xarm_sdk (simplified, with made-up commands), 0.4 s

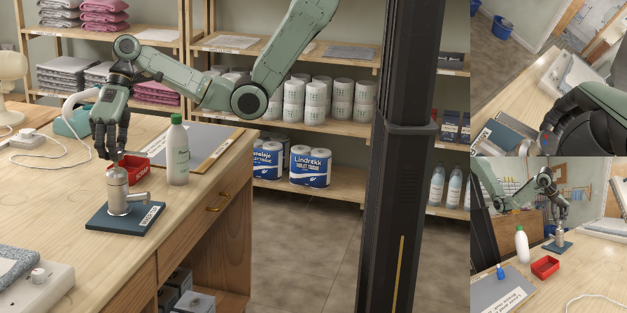R 624 86 191, 0 0 -100, 32 95 0, 30, tips 20 32 148, 31 82 150, 8 81 150, -14 51 67. Camera 306 1645 850, 1 -92 -40, -100 -1 1
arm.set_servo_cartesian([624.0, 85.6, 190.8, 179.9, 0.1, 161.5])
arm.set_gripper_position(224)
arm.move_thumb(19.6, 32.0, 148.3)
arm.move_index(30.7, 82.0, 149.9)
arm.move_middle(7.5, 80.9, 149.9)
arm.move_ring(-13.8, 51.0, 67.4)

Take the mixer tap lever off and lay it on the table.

arm.set_servo_cartesian([624.8, 85.7, 192.7, 180.0, 0.0, 161.5])
arm.set_gripper_position(113)
arm.move_thumb(24.6, 75.0, 129.3)
arm.move_index(27.7, 59.0, 141.9)
arm.move_middle(6.5, 57.9, 139.9)
arm.move_ring(-13.8, 51.0, 67.1)
